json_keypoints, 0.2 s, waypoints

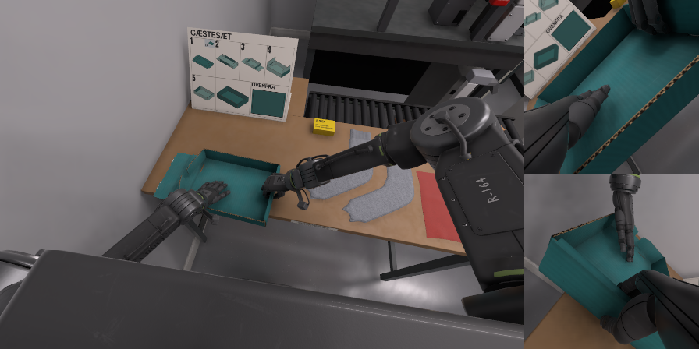R 431 18 816, 1 2 -100, 14 99 2, 3, tips 14 35 102, 19 50 104, 4 51 103, -11 52 101, -22 53 91. L 373 207 799, -8 2 -100, -99 15 8, 25, tips 47 -87 62, 22 -120 81, 3 -129 86, -15 -122 82, -34 -103 71. Base. Head 8 59. Camera 117 9 1475, 51 8 -86, 14 -99 0
{"right": {"points": [430.4, 15.2, 935.8, 429.4, 6.4, 815.6, 432.6, 29.6, 816.1], "thumb": [13.6, 35.0, 102.1], "index": [19.0, 50.5, 103.8], "middle": [3.8, 51.5, 103.3], "ring": [-10.5, 52.1, 101.3], "little": [-22.1, 53.1, 91.3]}, "left": {"points": [382.5, 205.1, 918.5, 351.1, 210.3, 800.6, 395.2, 203.7, 797.1], "thumb": [46.8, -87.3, 62.4], "index": [22.4, -120.5, 81.2], "middle": [3.1, -128.8, 85.5], "ring": [-14.9, -122.0, 81.7], "little": [-33.7, -103.1, 71.4]}, "base": [0.0, 0.0, 0.000], "head": [0.145, 1.027]}

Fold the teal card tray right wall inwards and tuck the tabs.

{"right": {"points": [431.5, 16.3, 931.1, 429.9, 8.6, 811.0, 432.8, 28.6, 811.3], "thumb": [14.1, 38.5, 100.6], "index": [18.4, 49.0, 103.3], "middle": [3.8, 51.0, 103.3]}, "left": {"points": [385.4, 205.3, 911.8, 355.9, 209.8, 794.6, 385.9, 205.0, 790.8], "thumb": [46.5, -87.7, 62.6], "index": [22.4, -120.3, 81.8], "middle": [5.9, -113.9, 98.7], "ring": [-14.5, -121.1, 81.5]}, "base": [0.1, 0.1, 0.000]}
